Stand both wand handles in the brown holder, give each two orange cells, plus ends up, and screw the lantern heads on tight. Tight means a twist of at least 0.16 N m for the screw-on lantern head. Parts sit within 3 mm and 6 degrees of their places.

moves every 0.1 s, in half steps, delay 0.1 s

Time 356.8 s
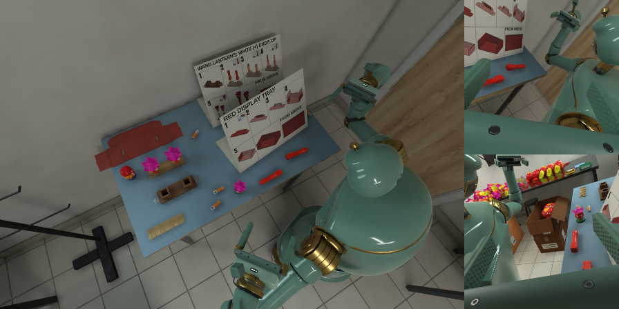C566 R611678379430507429431515571110e661745409 L532666270543517589587464465110e520728208

hold
R502496499 L502496499
R501490497e516488499 L503490497e502492499
R503482497e530478497 L503482497e504484499
R505474496e534468494 L505474496501500502500e505476496
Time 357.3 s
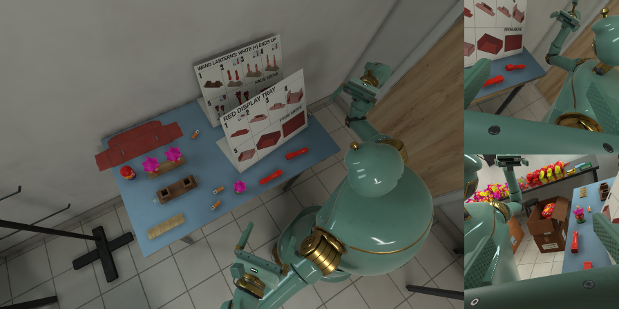C566 R611677379430508429431515570110e662744409 L532665270543517589587464465110e520727208

R504468499501500502500e533462492 L503468497e508468493
R502460499e533452492 L501460497e510460491
R501454497e529444493 L502452499e510452491
R501448497e528438495 L504446499e509444489
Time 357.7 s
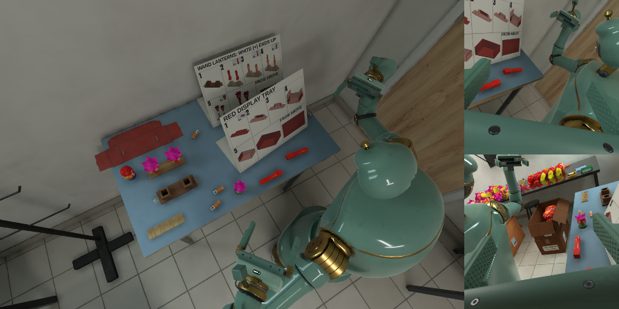C566 R612669379430507429430514570110e669736408 L533657269543517589587465465110e521720206

R502448499e524440497 L502446499e508446487
R502456499e521448493 L499456498e510456491
R502462499e518454490 L500462500e510462493
R500460500e518452490 L502460499502500499500e512458490
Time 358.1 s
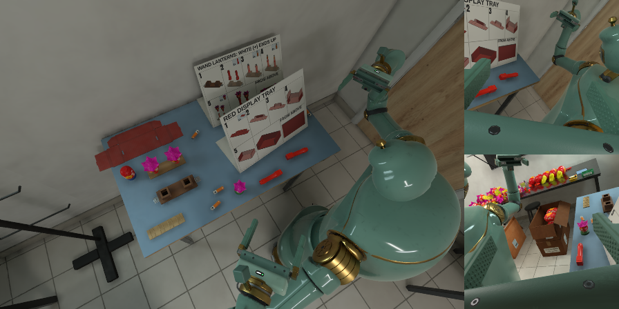C566 R612659378430507429430514570110e674724407 L533647269543517589587465465110e523708204

R502458499e517450493 L502458499e512456490
R502460499502500499500e517452493 L501458497e510456491
R500462500e516454491 L500460500e510456493
R500460500e516450491 L502458499e510454491
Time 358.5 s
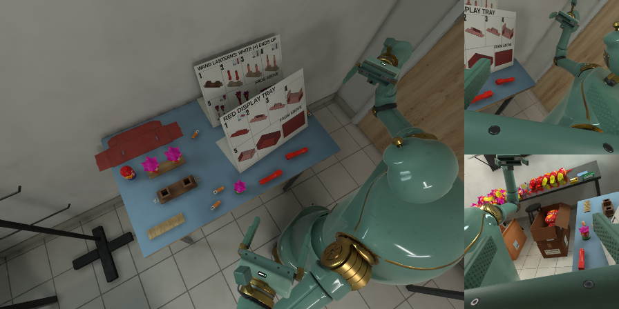C566 R612650378430507429430514570110e677713405 L533638269543517589587465465110e525699202

R502454499e517448493 L502456499e510450491
R502456499e516450491 L502456499e510452491
R500456500e516450491 L500456500e510450491
R500454500500502500500e515448493 L500454500e508448491
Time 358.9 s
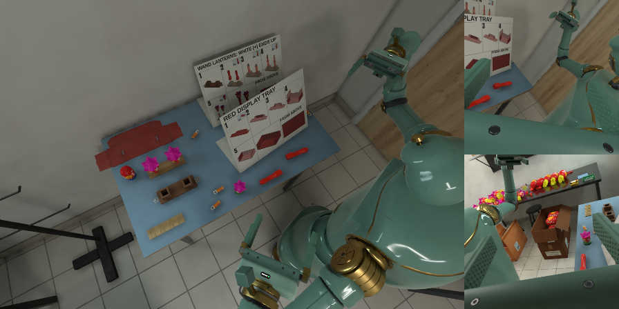C566 R612641378430507429430514570110e681702403 L533629269543517589587465465110e527689200

R500456500e513450494 L500456500e508450491
R500460500e512452492 L500458500e508454491
R500462500e512454492 L500460500e508456493
R500458500e513450494 L500458500e508452491
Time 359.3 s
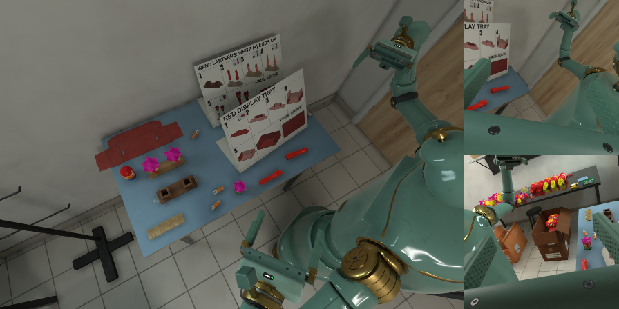C566 R612632378430507429431514571110e683691401 L533620269543517589587465465110e529678198

R500458500e511452495 L502458499e508454491
R502462499e510454493 L502462499e506456494
R500462500e510454493 L500460500e506454494
R500458500e511450495 L500458500e506452492
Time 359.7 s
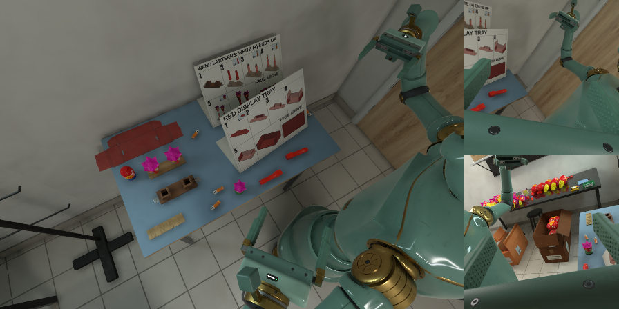C566 R612623379430507429431514571110e686681400 L533611270543517589587465465110e531669196

R500458500e509450495 L500458500e506452492
R500460500e509452495 L500460500500500500500e506454494
R500458500e509450495 L500458500e506452494
R500458500e511450495 L500458500e506452494
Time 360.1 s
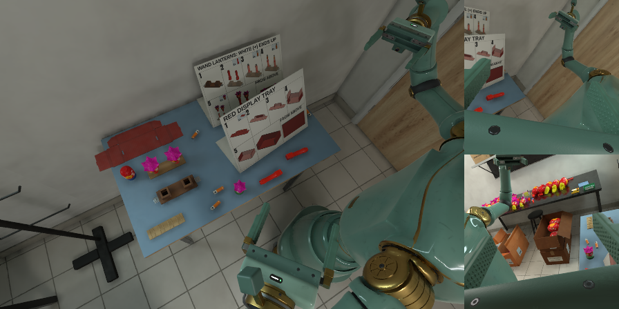C566 R612614379430507429431514571110e688671399 L533602270543517589587465465110e532658194

R500458500e511450495 L500458500e506450494
R500458500499500498500e509448495 L500456500e506450494
R500458500e511448496 L500456500e505450494
R501460502e511450496 L498460501e505454494
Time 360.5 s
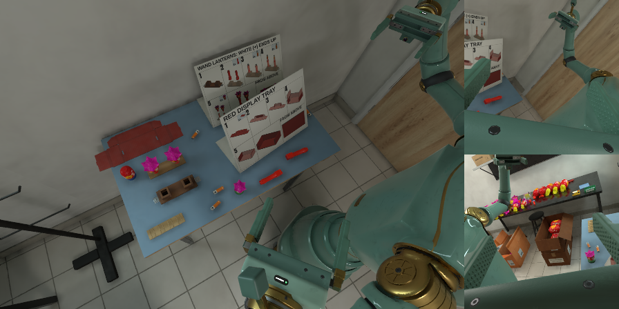C566 R612605379430508429430515570110e690660398 L533593270543517589587465465110e533648193

R501468502e513456494 L498468501e505462496
R500474500e515464493 L501474502e506470498
R500484500e511474496 L500482500e504480499
R500492500e508486500 L500492500e502488499
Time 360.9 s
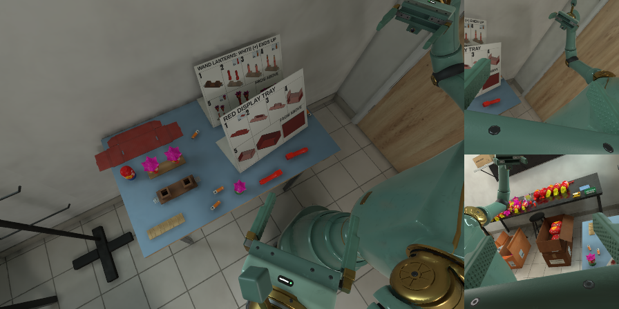C566 R611599379430508429431515570110e692650397 L533587270543517589587465465110e535640192

Re504494501 L500498500499500498500e500496500
L500498500e498496501
hold
hold
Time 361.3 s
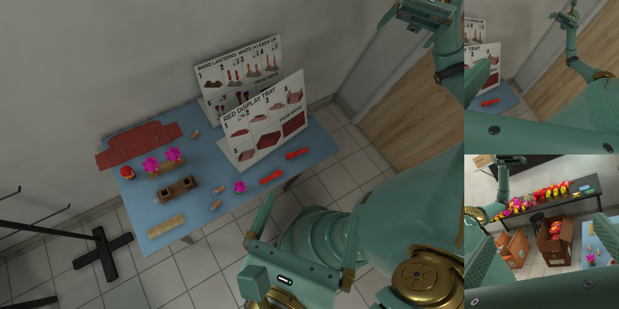C566 R611599379430508429431515571110e693649397 L532587270543517589587464465110e535639192

R500498500 L506498498498500501460
L522506491489498493460
L539518486478498484460
L555544493466496473464
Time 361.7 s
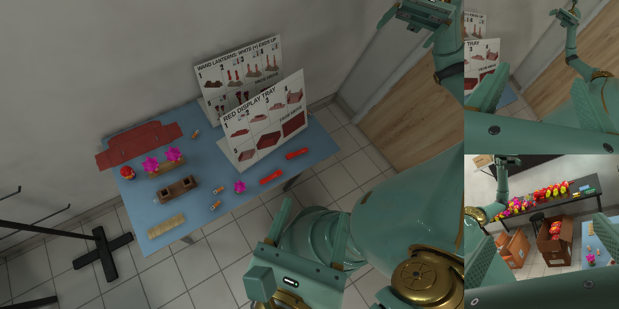C566 R611599379430508429431515571110e693648397 L535588269543520588585459468068e535639191

L558572505456492466500
L548590519451488463500
L532598530451488465500
L522600537454486468500
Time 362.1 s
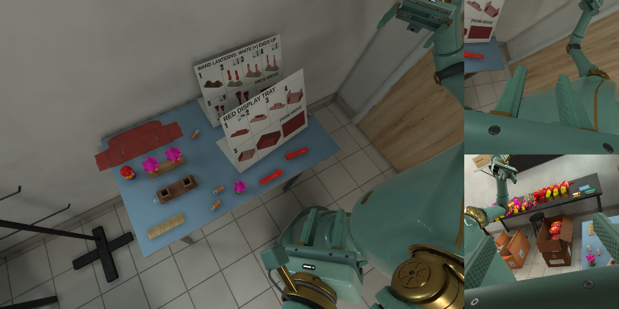C566 R611599379430508429431515571110e693648397 L546604271544536582573432491035e538645190

L514600539458484471500
L509600543459484475500
L505600544461484476500
L504598545462482478500
